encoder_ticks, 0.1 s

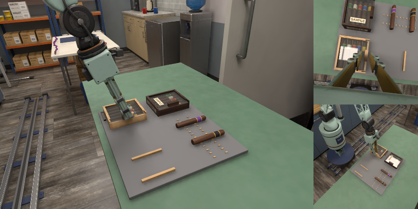R joints -2 28 126 -5 9 7, 723 22 875, 29 0 -96, 0 -100 0, 32. Torso joints 22. Camera 586 -638 1261, 33 81 -49, 91 -40 -5
2023,2370,3478,1993,2151,2126,32,22

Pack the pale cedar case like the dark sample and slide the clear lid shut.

2024,2352,3476,2003,2171,2115,32,22
